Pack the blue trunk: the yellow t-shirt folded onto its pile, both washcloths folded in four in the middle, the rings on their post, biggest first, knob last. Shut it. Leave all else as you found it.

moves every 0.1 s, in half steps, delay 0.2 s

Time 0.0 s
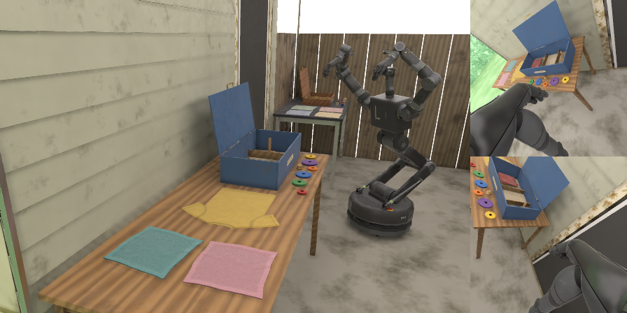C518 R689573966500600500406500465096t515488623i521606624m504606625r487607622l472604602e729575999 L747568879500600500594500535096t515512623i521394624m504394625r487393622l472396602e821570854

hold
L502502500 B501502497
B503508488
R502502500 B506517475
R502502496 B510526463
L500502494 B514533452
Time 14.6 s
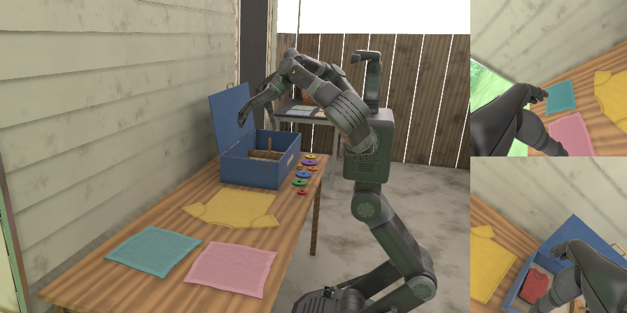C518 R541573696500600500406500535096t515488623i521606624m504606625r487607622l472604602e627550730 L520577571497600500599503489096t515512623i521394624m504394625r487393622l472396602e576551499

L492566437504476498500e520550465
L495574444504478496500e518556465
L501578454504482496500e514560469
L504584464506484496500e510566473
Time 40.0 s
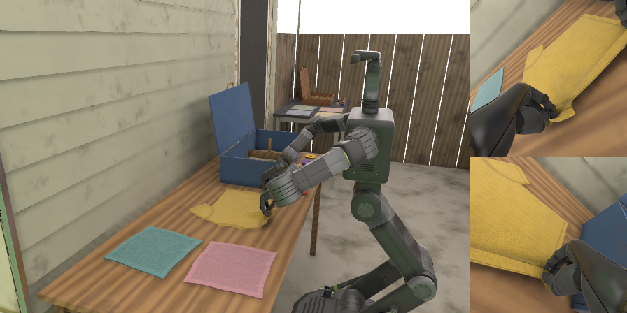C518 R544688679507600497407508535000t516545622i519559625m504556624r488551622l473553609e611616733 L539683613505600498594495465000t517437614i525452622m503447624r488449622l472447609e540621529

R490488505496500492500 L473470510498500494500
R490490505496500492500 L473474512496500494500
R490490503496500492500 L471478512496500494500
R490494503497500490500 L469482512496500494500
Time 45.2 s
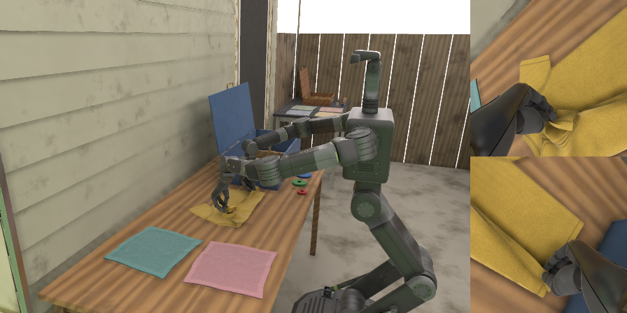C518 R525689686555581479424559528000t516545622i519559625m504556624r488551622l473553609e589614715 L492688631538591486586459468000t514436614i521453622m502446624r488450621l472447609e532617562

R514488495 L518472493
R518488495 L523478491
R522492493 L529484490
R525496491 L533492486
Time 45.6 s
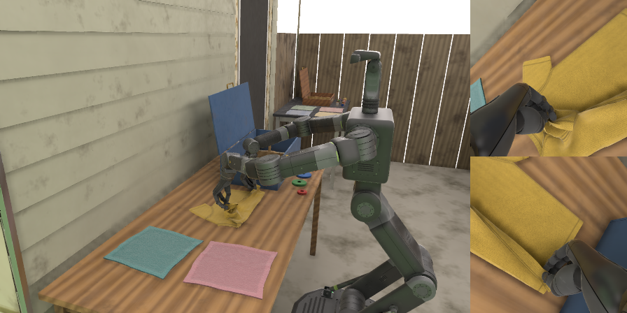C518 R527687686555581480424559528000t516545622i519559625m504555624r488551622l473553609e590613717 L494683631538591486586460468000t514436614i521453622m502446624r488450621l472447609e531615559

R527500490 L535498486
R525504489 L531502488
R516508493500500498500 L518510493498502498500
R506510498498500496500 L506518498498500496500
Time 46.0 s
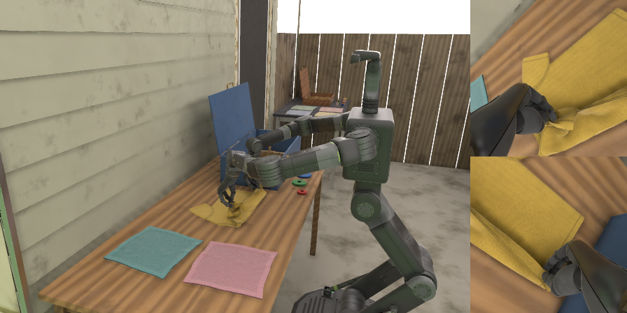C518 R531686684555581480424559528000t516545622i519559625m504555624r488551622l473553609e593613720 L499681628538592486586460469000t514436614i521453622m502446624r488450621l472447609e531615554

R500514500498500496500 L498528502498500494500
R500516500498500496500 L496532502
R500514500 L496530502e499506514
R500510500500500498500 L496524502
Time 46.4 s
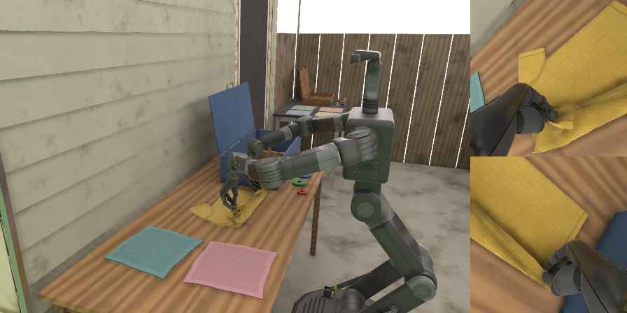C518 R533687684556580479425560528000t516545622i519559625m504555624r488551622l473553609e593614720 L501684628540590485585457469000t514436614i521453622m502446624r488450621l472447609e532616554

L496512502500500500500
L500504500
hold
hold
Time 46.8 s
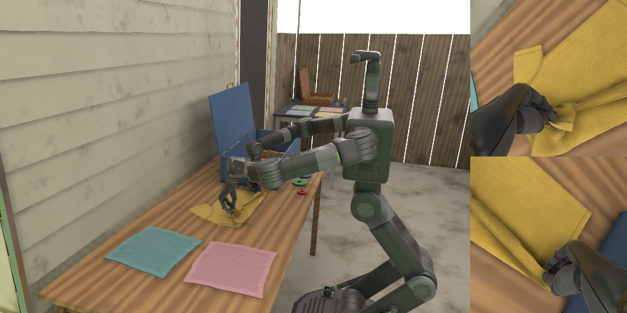C518 R532689684558579479426561528000t516545622i519559625m504555624r488551622l473553609e592615719 L500689628541590485584457469000t514436614i521453622m502446624r488450621l472447609e532617556

hold
R500500500 L498500500
R496498502500500502500 L494496502
R490496503502500506500 L488494505500500502500
R486494505502500508500 L484492507502500504500
R484496507503500510500 L477494509502500506500
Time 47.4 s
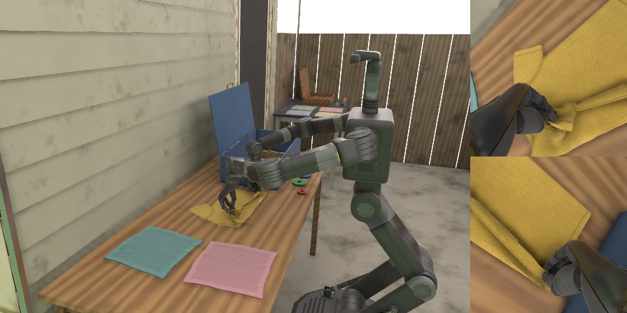C518 R532689684557579479426561528000t516545622i519559625m504555624r488551622l473553609e592615719 L500689628541590485584456469000t514436614i521453622m502446624r488450621l472447609e532617557

R482498507503500510500 L475496509502500506500
R482500507505500514500e500488504 L475502509504500508500
R482504505507500516500e506492506 L477506509505500512500
R486506507507500516500e506498506 L480510507505500512500
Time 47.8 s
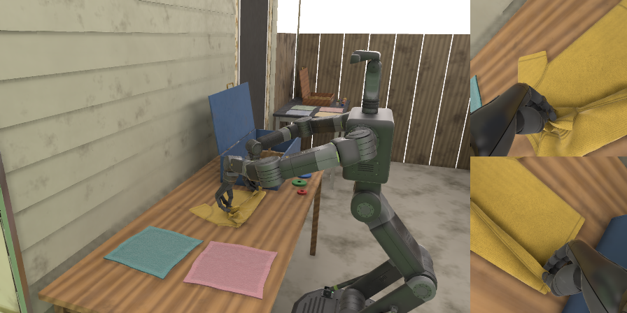C518 R528688685553583480422556529000t516545622i519559625m504555624r488551622l473553609e592614719 L495687630538591486586459468000t514436614i521453622m502446624r488450621l472447609e532617559

R490508505505500514500e508502506 L484512507503500510500
R492506504503500512500 L486512505502500508500
R494506502503500510500t505531482i501476490 L492510504502500506500
R498504502504500508500t503523489i501481493m501493497r499502500l500502500 L496506500502500506500t504497498i499507497m503507497r500498500l500499500
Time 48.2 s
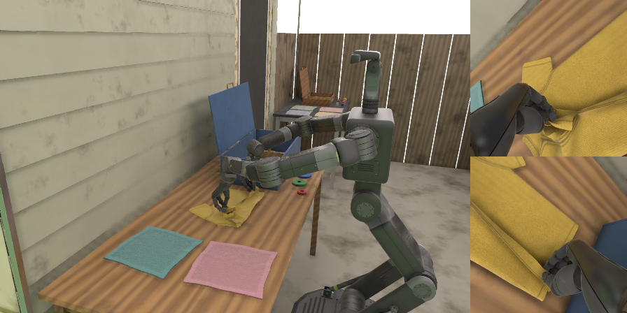C518 R525689686544589484417547531000t516545621i519559625m504556624r488551622l473553609e593614720 L490689632532594488588466467000t514436614i521453622m502446624r488450621l472447609e532617560

R500502500504500508500t501505498i502491497m501499499r499506500l499506500 L498502500502500506500t502513506i500497501m502501499r499495500l500495500
R502500500504500508500t499492502i502498499m500503500r500508500l500506500 L500500500502500506500t501527510i500490503m502496501r500492500l501494500
R502500498504500508500t498490502i500499499m500503500l500506500 L500500500502500504500t500529511i500490504r500494500l500494500
R500500500504500508500t498486503i500503500m500505501r500506500l500506500 L500502500504500504500t501539512i500484504m502492502r500493500l500493500
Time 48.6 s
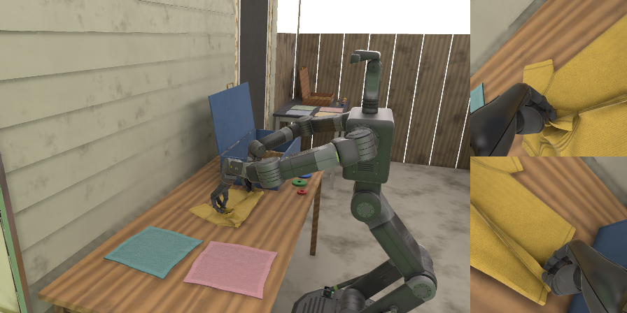C518 R523690687538591486414541532000t517545622i521559626m504556625r487553621l473555609e594614721 L489690632528595489590470467000t515437614i522453622m502446624r488448621l472446609e532618560

R500500500502500508500t499491502m500503501r500503500l500504500 L500500500504500504500t501543513i499484505m502493502r500497500l500497500
R500500500502500508500t500494500i500505500m500504500r500504500l500505500 L500500500502500506500t502553512i499477504m502488502r500494500l500494500
R502500500504500508500t500499500i500502500m500502500r500502500l500502500 L500500500502500506500t503555513i499477505m503490502r500499500l500499500
R500500500504500508500t500497500i500504500m500504500r500504500l500504500 L500500500t505562512i499469505m504483502r500495500l500495500
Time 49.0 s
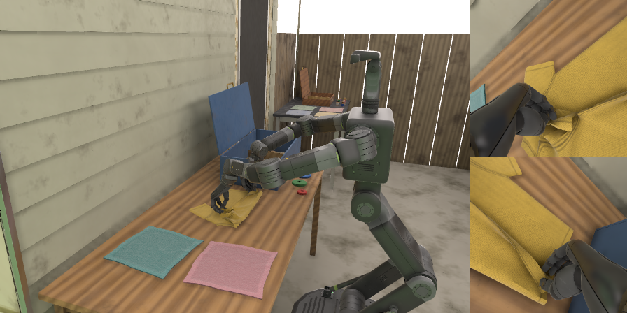C518 R523690687533594488412535532014t515532625i521560625m504561625r487561621l472562609e595614722 L488690632525596491590473466000t515439613i522452622m503445624r488440621l472438609e532618559

R500500498504500508500t500498500i500502500 L500500498502500504500t506560513i498469507m504486503r500500501l501500500
R500500498502500508500t500496500i500504500m500504500r500505500l500505500 L500500500502500506500t509567511i497460505m505479502r500494500l500494500
R500500500504500508500i500503500m500503500 L500500500502500506500t511565510i497455504m505484500
Lt504512500i495473499m502495499
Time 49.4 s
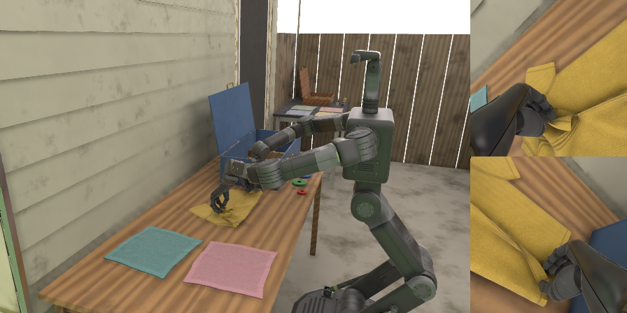C518 R522690687528595490410530533020t515529625i521564625m504564625r488565622l472567609e597614723 L488690633522597492591476466000t514441613i521452620m504437625r488436621l472434609e532619558

Lt495480499i495484498m501506498
R502502498 Lt494474500i495490499m500514498
Lt495482499i496493500m500518498
Li498496501m500520497
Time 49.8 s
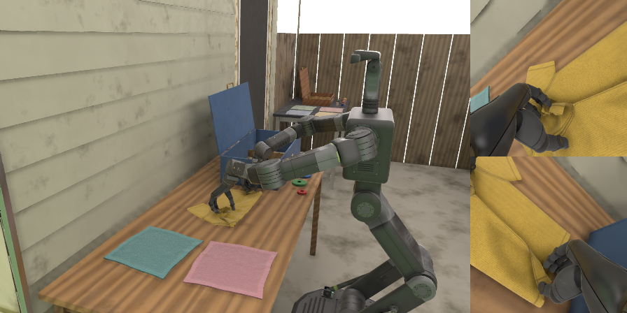C518 R522690687524597491409526534026t515526625i521567625m504567625r487568622l472570609e597614724 L488690633520598492592479466060t520492626i520420625m506414627r488432621l472430609e533619557

Li499497501m501522496
Li499497501m501521495
Lt501485496i501505499m501506498r500498500l500498500
Lt502470489i501519496m500500499r500499500l500499500
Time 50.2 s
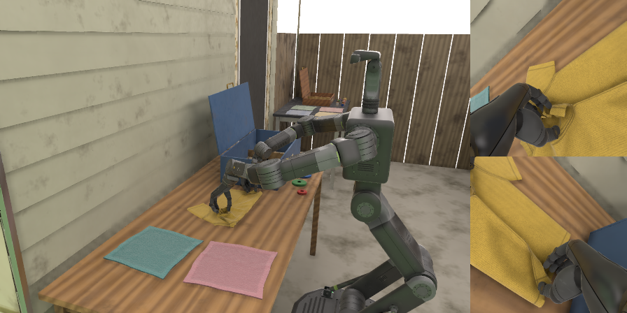C518 R522690687525597491409526534026t515526625i521567625m504567625r487568622l472570609e597614724 L488690633520598493592479466035t516474625i519424626m504425626r488432621l472430609e533619558

Lt503465485i502524494m499499500
Lt502480491i501517496m499500500r500502500l500502500
Lt500497500i500508499r500504500l500503500
Rt500502500r500498500l500498500 Lt500505504i499505500m500498502l500504500
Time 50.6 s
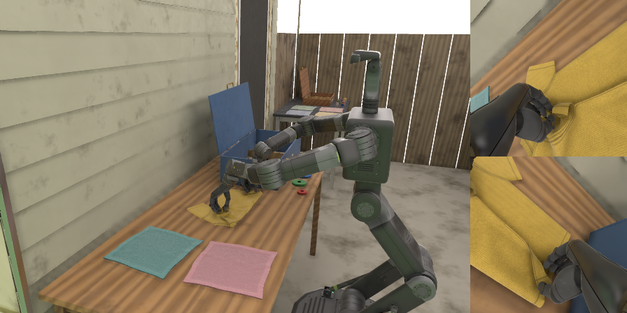C518 R522690687525597491409526534026t515526625i521567625m504567625r487568622l472570609e597614724 L488690633520598493592479466000t517450617i520434624m504436622r488431621l472429609e533619558

R502500500500500502500i500499500m500498500 L502502500t499507505i499503500r500503500
R502502500t500503500i500497500m500497500r500498500l500497500 L500502500502500502500t500507504r500503500l501503500
Rt501504499i500498500m500499500r500495500l500495500 Lt500506503i500501500r500503500l501503500
R502502498500500502500t501509498i500496499m500498499r500495500l500495500 L500502498502500502500t500503501i500501500m500500501
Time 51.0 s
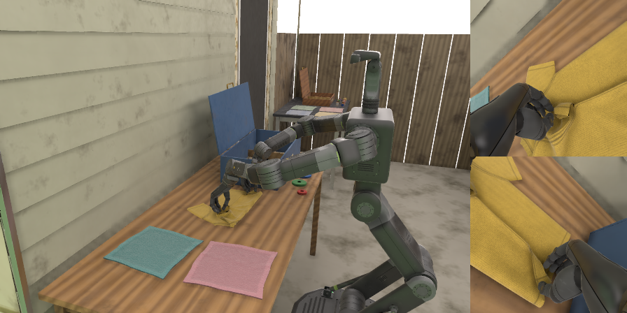C518 R522690687524597491409526534025t515528625i521567625m504567625r488567622l472569609e597614724 L488690633520598493592479466002t516452619i521436625m504435624r488435621l472433609e533619558

R502502498t501514496i500494498m500497498r500495500l500496500 L500504498500500502500t500501501
R504502498502500502500m500497499 L500504498500500504500t500498499i500503499m500501500r500501500l500501500
Rl500499500 L500504500t500496498i500503499m500502499r500501500
R502502500502500502500i500498500m500499500r500499500l500499500 L500502498502500502500t500495498i500504499l500501500
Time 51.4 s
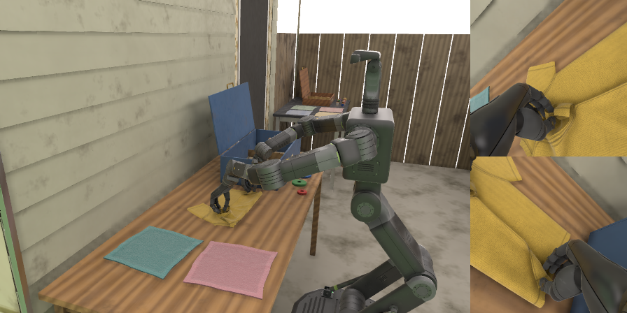C518 R522691687523597491409525533013t516536623i521562624m504564624r488562622l472563609e598614724 L487691633518598494592481466006t516457622i521436625m504435625r488437621l473436609e533619557

R502504500m500499500r500499500 L500504498502500502500r500501500
R502504498500500502500t500501500l500499500
R504502498500500502500i500499500m500498500r500499500l500498500 L500504500500500504500
R502502498t500502500i500498500r500498500
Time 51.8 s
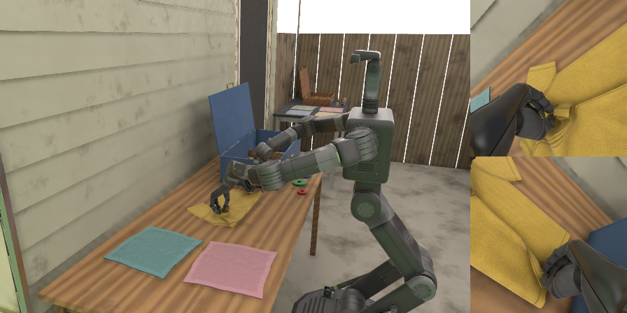C518 R522691687522597492409523534003t516543621i521559624m504562624r488560622l472562609e598615724 L487691633516598494592482466002t516455621i521438624m504437624r488438621l473437609e533619557

R502502498500500502500 L500502500502500502500
R502504498502500502500t500502500m500498500r500498500l500499500 L500502500502500502500
Ri500498499l500499500 L498504498
R504502500502500502500t500503499i500497499r500499500l500498500 L500504498500500502500
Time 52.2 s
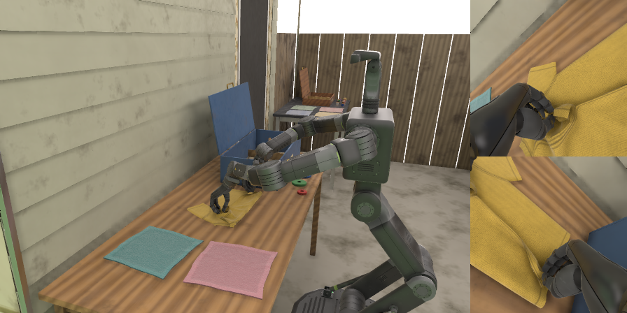C518 R523691687521597492409523534000t516544621i521558624m504560624r488558622l472560609e598615724 L487691633515599494593484466002t516455621i521438624m504437624r488439621l473437609e533620556

R502502500500500502500m500499500r500499500 L500502498500500502500
R502502500m500499500r500499500
hold
Rr500499500 L502502500
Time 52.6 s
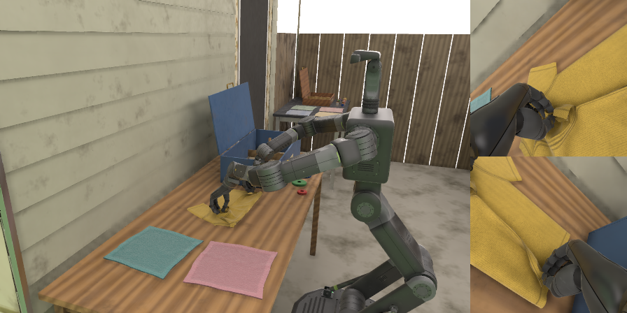C518 R523692687520598493408521534000t516544621i521558624m504559624r488557622l472558609e599615725 L486692633513599495593486466002t516455621i521438624m504437624r488439621l473437609e533620556

hold
Rt500503499i499496499
hold
R502500498m500499500l500499500 L502498498
R504498498i500496499 L506494498
R506494498t501504499 L510486497
R506490498r500499500 L514480495
R508486496498500498500m500499500 L519472491500500498500
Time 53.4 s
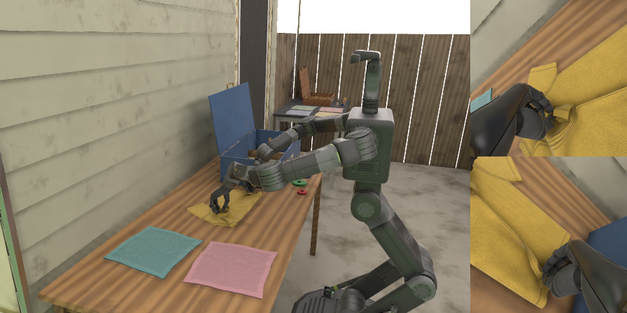C518 R523692687520598493408521534000t515544621i520558624m504557624r488556622l472557609e599615725 L486691633513599495593486466002t516455621i521438624m504437624r488439621l473437609e533620556

R510486495l500499500 L523470491
R512484495i500495499r500499500 L525466491500500498500
R514484495500500498500t500505499 L527468490498500498500e495478480
R514484495e502486506 L529470490
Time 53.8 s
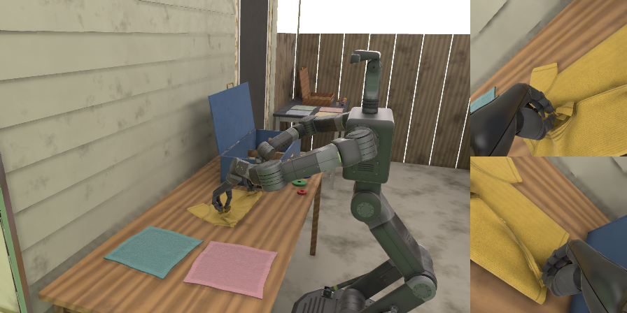C518 R524689687521598492409522534000t516544622i521558625m504557624r488555622l472557609e600614726 L490687631514599495593485466002t516455621i521438624m504437624r488439621l473437609e533618552

R514488495500500496500m500499499r500499500l501499500 L529472490498500496500
R514488495t501506498i500494498m500498500 L529472490
R516488495498500498500r500499500 L531474488
R516488495498500498500r500499500l500499500 L533472488
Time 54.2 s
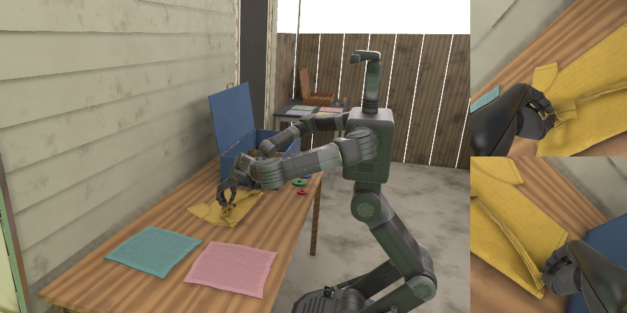C518 R527686686522597492409523534000t516545622i521557625m504556624r488554622l472556609e600612727 L495680630515599494593484466002t516455621i521438624m504437624r488439621l473437609e532614549

R516488493r500499500 L533470488
R516488493500500498500i499493498l500499500 L533472488
R518488493498500498500 L535474488
R520490493498500496500 L537478486
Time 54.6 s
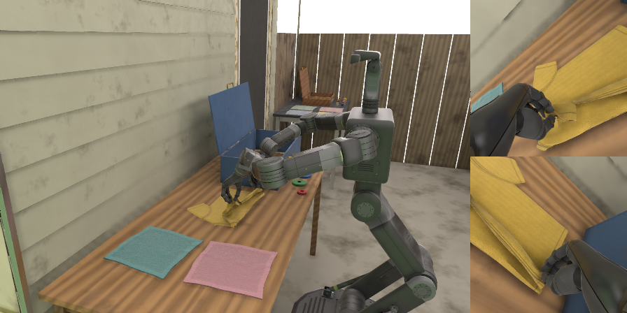C518 R530684685524597491409525534000t516545622i522557625m504554624r488553622l473555609e601611728 L501675627516599494592483466002t516455621i521438624m504437624r488439621l473437609e532612544

R520492493t501507498m500499500r500499500l500499500 L537482486
R521496491 L537490486
R521500491498500498500 L535496488
R523506491498500496500i499492497r500499500l500499500 L535506488
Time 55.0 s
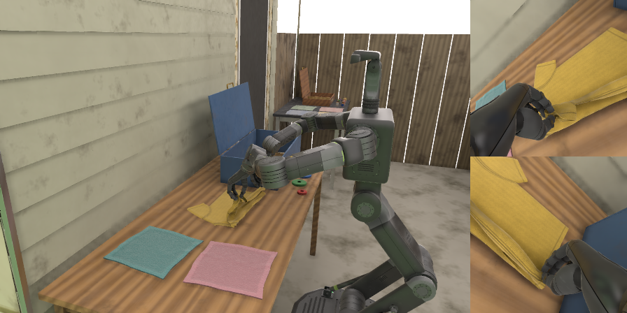C518 R533682683525596491410527534000t516545622i521557625m504554624r488552622l473554609e603610729 L507670625516599494592483466002t516455621i521438624m504437624r488439621l473437609e533611540

R525510491498500496500t501507497m500499499 L535514488e505504486
R525514491500500496500 L533522488e505504488
R522516493 L531524490
R518514493498500498500m500499500 L525522491
